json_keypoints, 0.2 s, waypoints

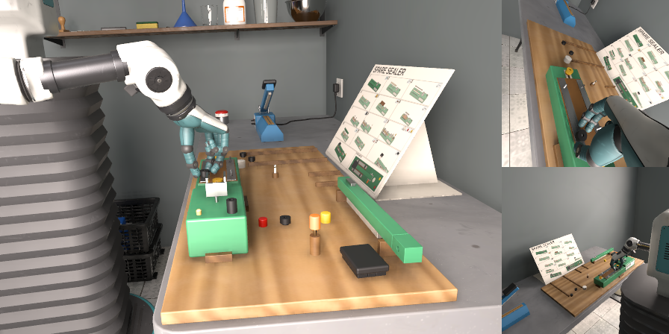R 407 -350 95, 0 -1 -100, 78 63 0, 24, tips 15 27 124, 24 66 125, 6 66 125, -10 40 66, -22 39 59. Base. Camera 377 -1151 315, 15 95 -27, 99 -17 -5
{"arm": {"points": [406.5, -349.1, 214.6, 389.6, -363.5, 94.6, 423.6, -335.9, 94.5], "thumb": [15.0, 27.5, 124.2], "index": [24.0, 66.3, 125.2], "middle": [6.0, 66.1, 125.5], "ring": [-10.0, 40.0, 65.7], "little": [-21.7, 39.2, 59.4]}, "base": [0.0, 0.0, 0.000]}

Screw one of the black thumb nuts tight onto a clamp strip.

{"arm": {"points": [407.7, -350.1, 214.2, 396.9, -369.2, 94.2, 417.3, -330.8, 94.2], "thumb": [14.9, 27.7, 124.2], "index": [24.3, 66.2, 125.2]}}
